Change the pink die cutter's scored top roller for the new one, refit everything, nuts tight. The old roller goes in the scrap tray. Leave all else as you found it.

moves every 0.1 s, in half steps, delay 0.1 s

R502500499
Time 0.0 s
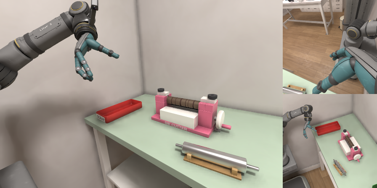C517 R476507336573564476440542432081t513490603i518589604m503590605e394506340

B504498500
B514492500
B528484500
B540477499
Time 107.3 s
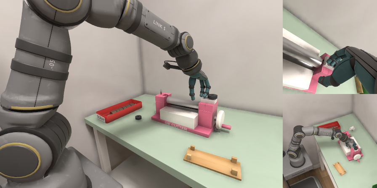C517 R555545370500600499588500548041t512512604i518565605m503566605e473479310

R566500482500494500500
R559500474500470500500
R553500476500440500500m499505501
R535502484501406502500m498500500
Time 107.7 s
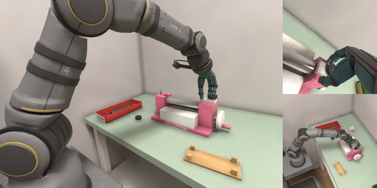C517 R564546368499600499580501560043t512512604i517566605m504568605e482484307

R516498497502380499500m499499500
R506496500504366499500m499499500
R504494499504370499500
R503498497504406499500m500499500
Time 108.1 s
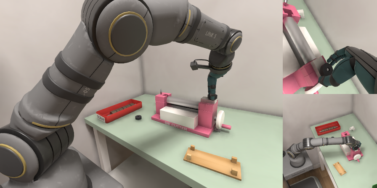C517 R566545368500600499520501598042t512512604i517566605m503567605e498497301

R501500497502450499500
hold
hold
hold
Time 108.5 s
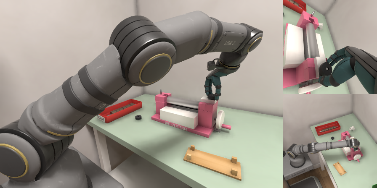C517 R567545367501600500498500600042t512512604i517566605m503567605e502503303

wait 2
Rt500503500i500498500m500497500
Rt500508500i500492500m500491500
Rt500512500i500489500m500488500
Rt500511500i500489500m500488500
Rt500501500i500502500m500497500
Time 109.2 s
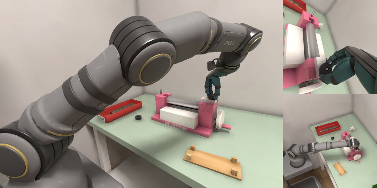C517 R566545368501600500498500600028t512518605i518559606m503557606e502503303

Rt501512497i500493498m500497498
Rt503525492i500485495m501493496
Rt503529489i499481494m501490495
Ri499481494
R501500502500512500500t503530489i499479494m500488496
R501500502500524500500i499479493
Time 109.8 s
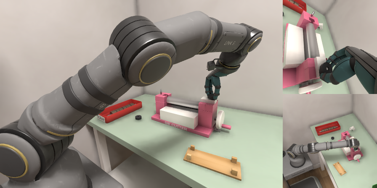C517 R567545367500600500500500600026t513520604i519559605m503558605e502502302

R500500500500534500500
R500500500500536500500t504532487
R502500499500536500500t506534485i498479492m501488495
R502500499500536500500m501487495e478474491
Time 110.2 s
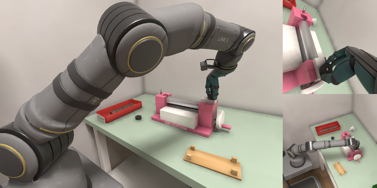C517 R566545368500600500519500598025t509520604i519558605m503558605e498497300

R504500499500530500500t508534486
R502500499500522500500
R502500499500516500500t510533486i497479492
R504500499500514500500
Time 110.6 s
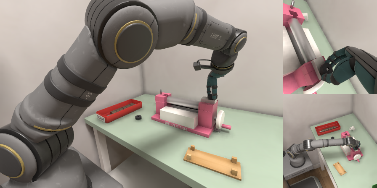C517 R566545368500600500533500594025t509520604i520557605m504558606e495494299

R504500499500514500500
R502500499500514500500
R502500499498512501500t511534485i497478492
R500500500498512501500
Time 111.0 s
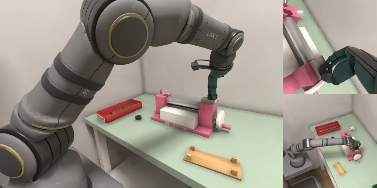C517 R566545368500600500540500592025t509520604i519558605m504558605e494492300

R502500499500512500500
R502500499500514500500
R502500499500514500500
R500500500500514500500
